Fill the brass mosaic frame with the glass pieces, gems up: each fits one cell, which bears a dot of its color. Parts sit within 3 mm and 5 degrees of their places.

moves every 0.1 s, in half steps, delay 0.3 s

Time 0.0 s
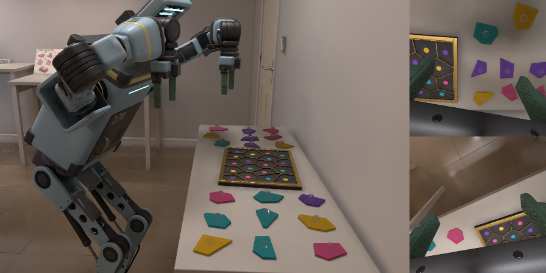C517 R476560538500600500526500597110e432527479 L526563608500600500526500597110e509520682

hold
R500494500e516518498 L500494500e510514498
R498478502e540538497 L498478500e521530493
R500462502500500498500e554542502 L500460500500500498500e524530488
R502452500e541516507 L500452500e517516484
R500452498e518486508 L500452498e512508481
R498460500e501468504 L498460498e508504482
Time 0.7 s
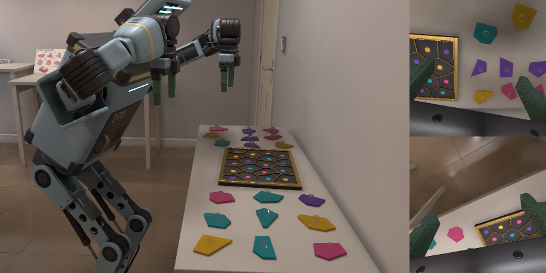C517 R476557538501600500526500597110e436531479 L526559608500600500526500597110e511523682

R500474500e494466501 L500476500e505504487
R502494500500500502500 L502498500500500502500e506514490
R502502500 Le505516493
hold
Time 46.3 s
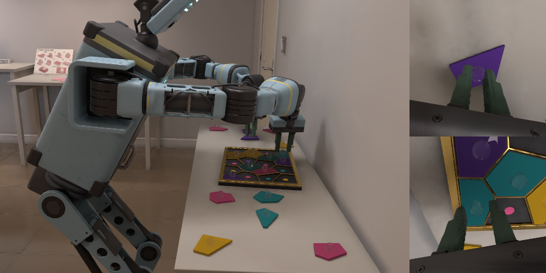C517 R576608572498598518401500489031e528551502 L553612631500600500413500549016e498550685

R449490429496490500500 L487468464500432500500
R449500427496490502500 L485474460500432500500
R449502427494490502500 L485482458500430500500
R449502427494490500500 L485486456500430500500
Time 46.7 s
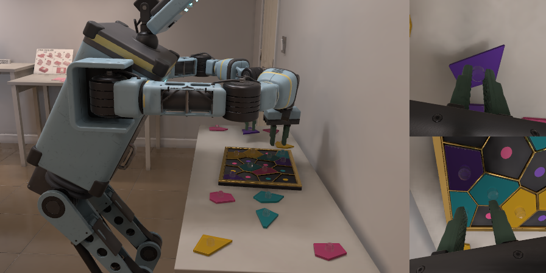C517 R569599561498599516401501484031e529547487 L552604627500600500401500513016e500547684

R447500427496490500500e477490422 L485490454500430500500
R447500427496492500500 L483496454500430500500e520492482
R449500429496492500500 L483500454500430500500e522492478
R451500429494490500500 L483500454500430500500e524496474
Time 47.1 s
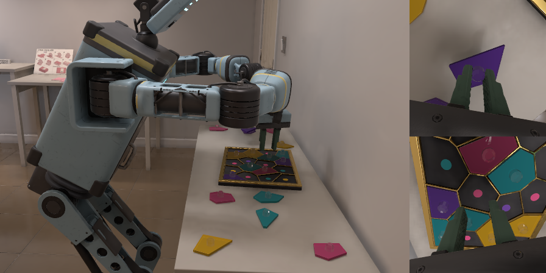C517 R558599546498599512403501477031e526546470 L549600618500600500407500463016e503546681

R451502427494490500500 L483500454498430500500e524500472
R449502427496492500500 L483500454498430500500e522500474
R449500429496492500500 L485500454500430500500e524498472
R449498429496490500500 L485500452500430500500
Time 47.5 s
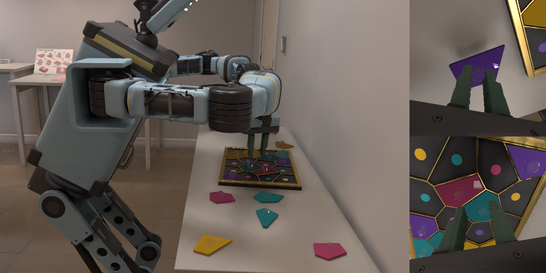C517 R547599530498600509405501470031e520545454 L545600608500600500437500422016e508544676

R449500429496490500500 L483500452500430500500
R451498429496490500500 L483500454500430500500
R451500429496490500500 L483504454500430500500
R451504429496492498500 L485510456500430500500
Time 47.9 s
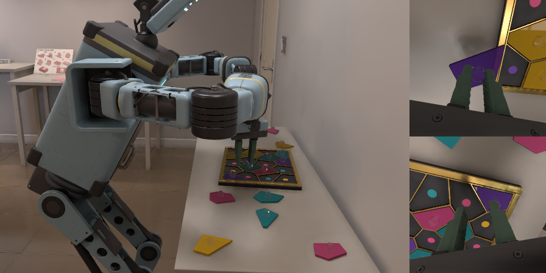C517 R536599515498600506407500464031e510544439 L541600598500600500484500401016e513544670

R453508431494492498500 L487516460500430500500e521504466
R461516445494492500500 L488522470500432500500e514504476
R473524462496492500500 L492524480498438500500
R484526480498494500500 L496520490498454500500
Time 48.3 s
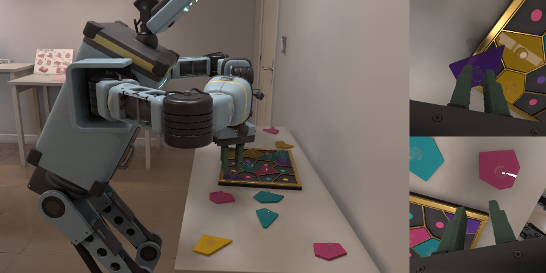C517 R525599500499600503409501458031e497545426 L538601588500600500535500406016e519545663

R494522490498496500500 L498512496500470500500
R498512496 L500506500500486500500
hold
hold
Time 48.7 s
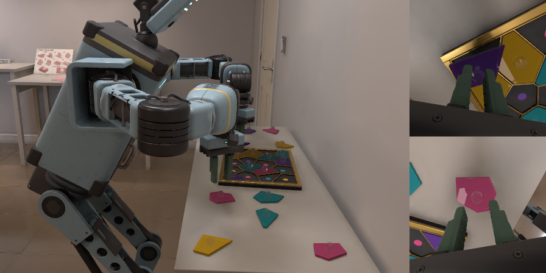C517 R519604491500600500412500453031e488546420 L536605583500600500571500430016e521547659

L500500500500500500500
R502502502
R504514504502500498500 L502510500500498500500
R506528504 L502520500
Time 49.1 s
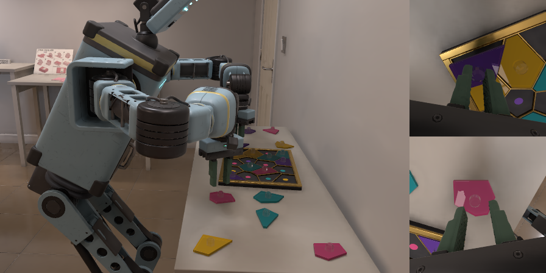C517 R518605490500600499412499452031e487547420 L536606583500600500576500435016e521548659

R504534502 L500520500
R502532502 L500516500
R500522502 L500512500
R500514500 L500510500
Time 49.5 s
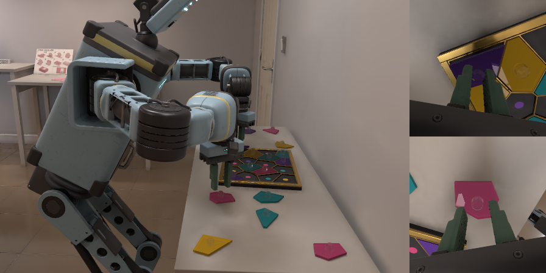C517 R519609491500600500412501452031e488548420 L536609583500600499576500435016e521549659

L500506500
R500502500
hold
R500500500500498500500
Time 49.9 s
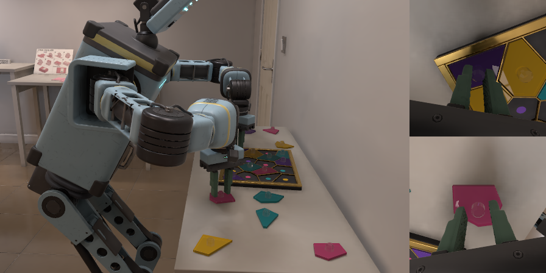C517 R519614491500600500412500452031e488551421 L536611583500600500576500435016e521550659

hold
hold
R500502500500500500469 L500502500500500500515
L500500500
hold
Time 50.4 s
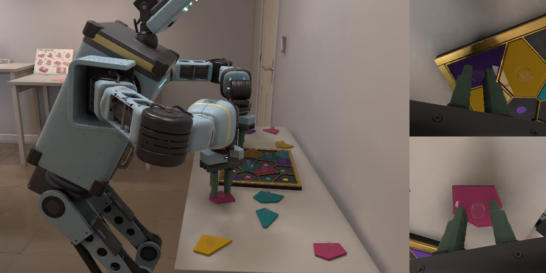C517 R519614491500600500413501451031e488551421 L536611583500600500576500435016e521550659

L500496500
R500494500 L500492500
R502486502e504486502 L500486502
R504474506500492500500 L506472510
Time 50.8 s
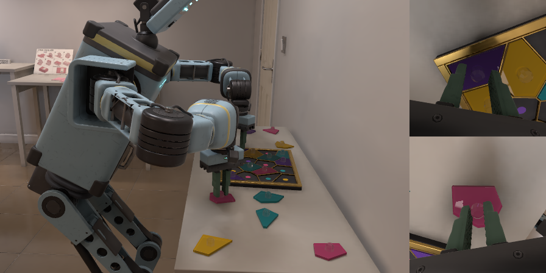C517 R519614491501600500413501451017e488551421 L536611583500600500576500435031e521551659

R508464512500478500500 L512460522500498500500
R516456522500462500500 L523456540500496500500
R525454534500448500500 L533460559502496500500
R531460546498440500500 L539476571
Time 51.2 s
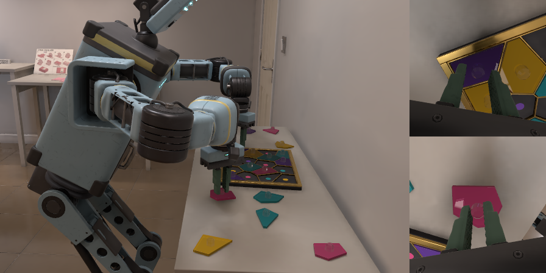C517 R520612491501600500413501451016e489549421 L536609583500600500576500435031e521549660

R535472555500436500500 L543490575500496500500e467490546
R537484557500436500500e555486549 L543498577e467492543
R539492557500436498500 L543500577500496500500
R539496557500436498500 L543500575500496500500
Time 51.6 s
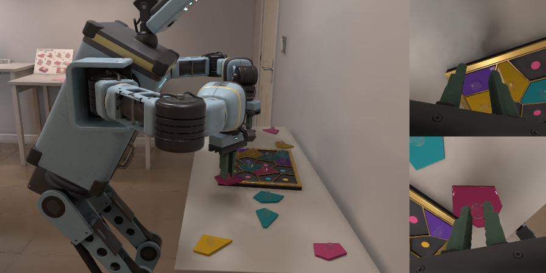C517 R525602498500600500437500423016e497545427 L543600595500600500578500437031e516545667

R539500559500434500500 L543500575500496500500
R539500559502434500500 L543500577502496500500
R539500559502436500500 L543500577502496500500
R539500559502436498500e535496555 L543500577500496500500
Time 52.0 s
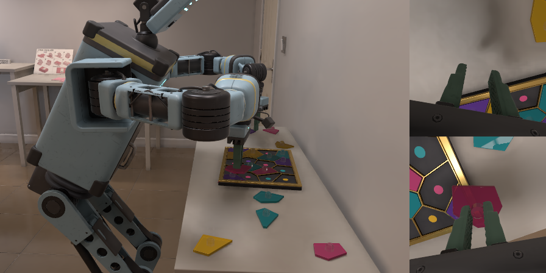C517 R532600509500600500474500403016e509544438 L551600609500600500579500439031e509544675

R539500559500436498500e533494557 L543500575500496498500
R539500559500436498500e531498560 L543500577500496498500
R539500559500434498500e529500562 L543500577500496500500
R541500559502434498500 L543500577502494500500
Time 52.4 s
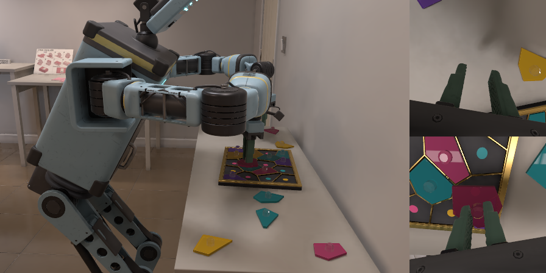C517 R541600523499600500528500404016e518544450 L562599628499600500581501442031e505545680

R541500559502436500500 L543500575
R539506559500436500500 L543500575500496498500
R535514555500436498500 L541506573500496500500
R529522542500438498500 L533518561500496500500
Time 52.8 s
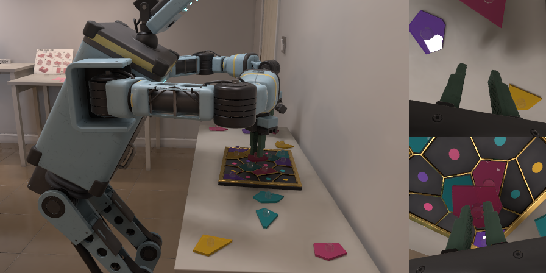C517 R550600536500600500569500428016e524544464 L571600644499600500583501445031e503545681

R522526528502442498500 L523526540502496498500
R512522516502456500500 L514526522
R504516506500472500500 L506520510
R500510500500486500500 L502510504
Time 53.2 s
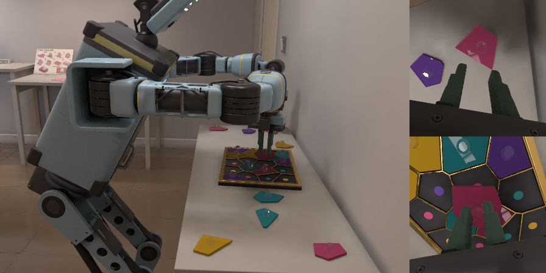C517 R557603547500600499594500467016e528546476 L579601659499600500585500447031e505546680

hold
R500500500
hold
L500504500
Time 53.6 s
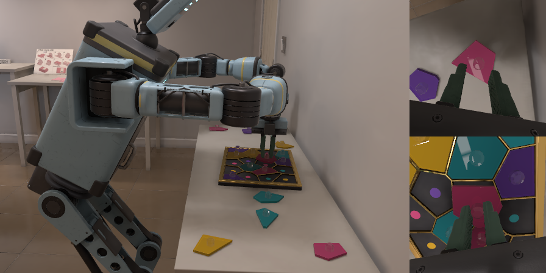C517 R559606549500600500600500490016e528548479 L581606663500600501586500448031e505548679

R500506500498500498500 L500516498e504500498
R500514502 L500530498498498502500e504504496
R498518502498498498500 L502532498
R500514500 L502530500
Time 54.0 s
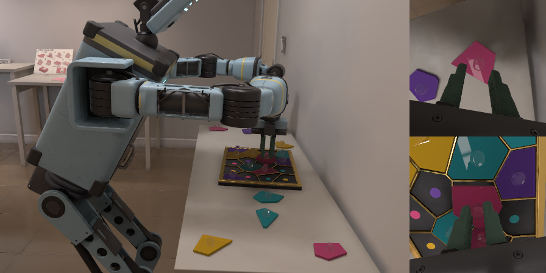C517 R559607549500600500600500490016e528548479 L581606663500600501586500448031e505548679

R500512500500500500500 L500524500
R500510500 L500514500
L500506500
R500502500
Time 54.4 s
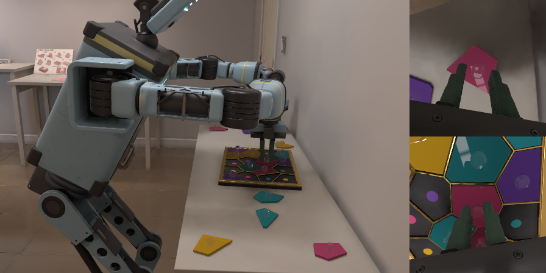C517 R559610549501600499600499491016e528550480 L581613662499600500586500449031e506550678

hold
hold
R500500500500500500514 L500502500500500500469
R500498500
hold
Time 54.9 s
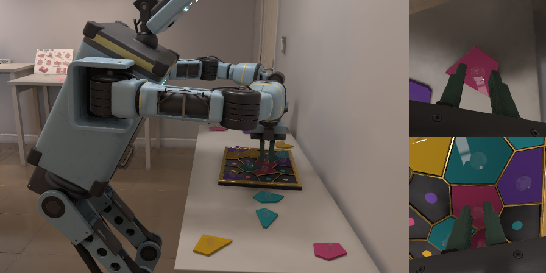C517 R559611549501600499600499491016e528550480 L581614662499600500586500449031e506550678

R500498500
R500492498 L500492498
R500480494 L500482496500502500500
R502462478500496500500 L498466490500510500500
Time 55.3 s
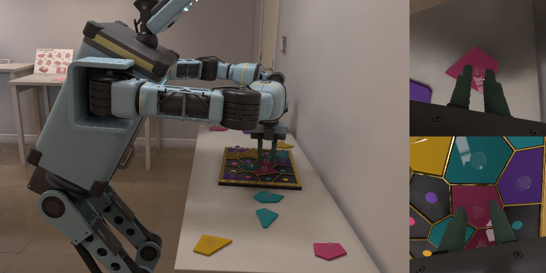C517 R559611549501600499600499491030e528550480 L581614662499600500586500449016e506550678

R507450456500492500500 L494454478500522500500
R511456420500486500500 L491446456500540500500
R514472392500480500500e475478414 L485450436500554500500
R516486376500478502500 L483464420500562500500
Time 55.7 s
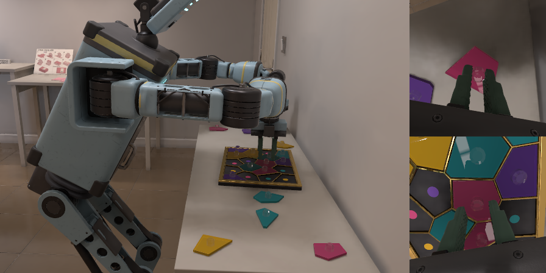C517 R559606547501600499600499492030e528548478 L581611661499600500584500446016e506549678

R516494374500476502500 L481478414500566500500
R516500376500476500500 L481492410500566500500
R518500376500476500500 L481498410498566500500
R518500374500476500500 L479500410500566502500
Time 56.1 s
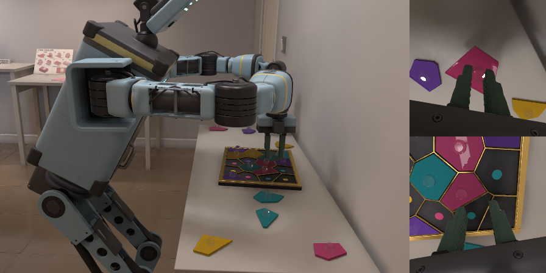C517 R562599526501600499600499505030e523544461 L578601649500600500560500420016e506545678

R518500374500476500500 L479500412500566502500
R516502374500476500500e453496443 L481500410500566500500e526494468
R516502374500476500500 L481500410500566500500e529494464
R518500376500476500500 L481500410500566500500e531496458
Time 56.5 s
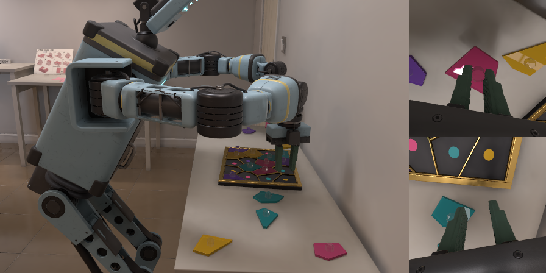C517 R565599499501600500597500523030e513545443 L574600630500600500514500401016e510545674

R518500374498476500500 L479502410500566502500e529500458
R520498374498476500500 L481498410498566500500
R518500374500474500500 L479502410500566500500
R518498374500474498500 L481500410500566500500
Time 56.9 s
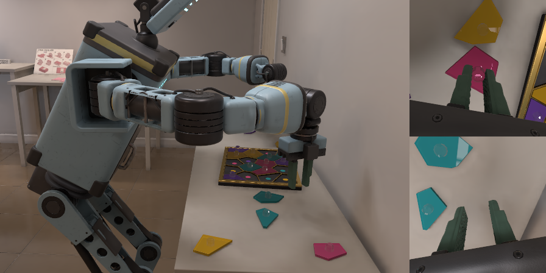C517 R568600472500600500592500540030e503545432 L570600610500600501465501406016e517545666

R516504378498476498500 L481508414500566500500
R516514398498478500500 L485518430500562500500
R511524424498478500500 L491526450500558500500
R507528456498482500500 L496526474498544500500
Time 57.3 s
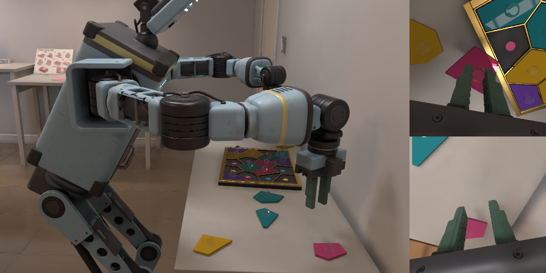C517 R572599445500600500583500556030e497545426 L565600591500600500424501435016e523545655

R504526480500490500500 L498522490498528500500
R502516496500496500500 L498512498
L500504500500504500500
hold
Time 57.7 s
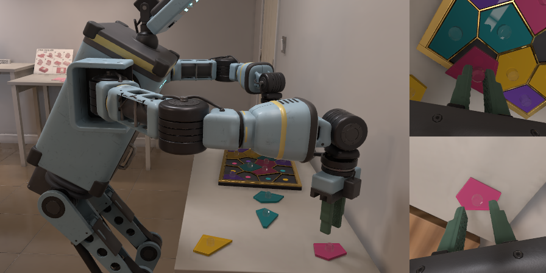C517 R574604428500600500574500568030e497547426 L563604579501600500404501471016e526547647

L500500500
hold
hold
hold
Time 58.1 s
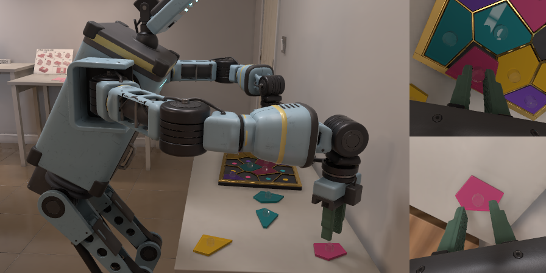C517 R574606427500600500572500569030e497548427 L563606579501600500403500476016e526548647

R500500502e498492500
hold
hold
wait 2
R500516498500498500500 L502510502500498502500
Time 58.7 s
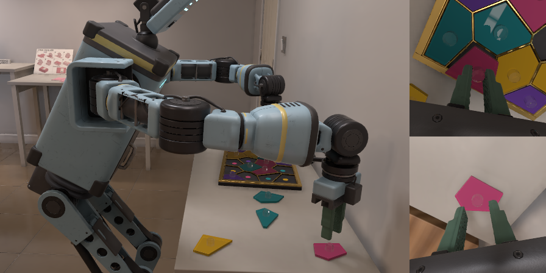C517 R574606428500600500572500569030e497547427 L563606579501600500403500476016e526548647

R500530498 L502520502500496502500
R500534498 L502522502
R502530500500500498500 L500516500
R500522500 L500512500
R500514500 L500510500
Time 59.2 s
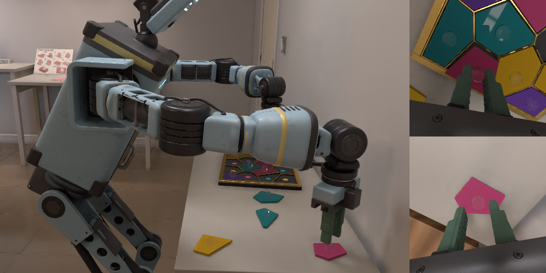C517 R574609427500600500572500570030e497548427 L563608579500600500403499475016e526549647

hold
L500502500
hold
hold
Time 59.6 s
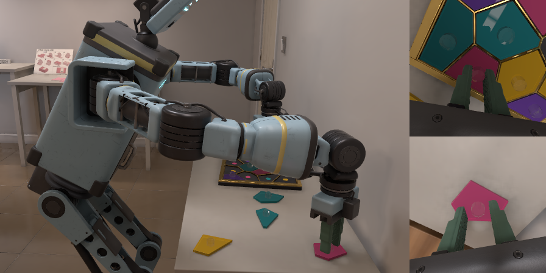C517 R574614427501600500572500570030e497550427 L563611579500600500403500475016e526551647

R500502500500500500470 L500500500500500500515
hold
hold
L500498500
R500492500 L500494500
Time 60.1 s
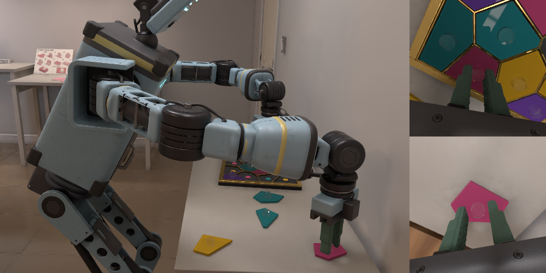C517 R574614427501600500572500570021e497551427 L563611579500600500403500475022e526551647

R498478504 L500486502
R494458518500494500500 L500474510500506500500
R487442536500488500500 L498462520500512500500
R477442566500480500500 L493456538500524500500
